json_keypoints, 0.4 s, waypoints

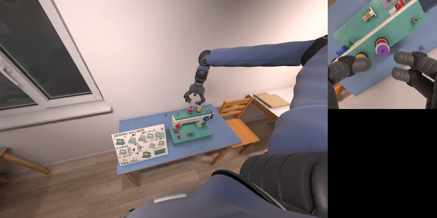R 683 -490 1141, 4 2 -100, 72 70 4, 33, tips 0 -29 158, 15 27 160, -15 27 160. Base. Head -20 45. Camera 133 -37 1744, 66 -24 -71, -34 -94 0
{"arm": {"points": [678.4, -492.5, 1261.3, 663.7, -508.5, 1140.3, 701.8, -471.4, 1142.5], "thumb": [0.0, -28.8, 158.3], "index": [15.2, 27.0, 159.8], "middle": [-15.2, 26.7, 159.9]}, "base": [0.0, 0.0, 0.000], "head": [-0.349, 0.784]}

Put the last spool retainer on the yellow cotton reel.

{"arm": {"points": [679.3, -492.2, 1266.6, 664.3, -508.5, 1145.6, 702.8, -470.6, 1147.8], "thumb": [0.0, -29.8, 158.4], "index": [15.2, 28.5, 159.7], "middle": [-15.2, 28.2, 159.8]}, "base": [0.0, -0.1, 0.000]}
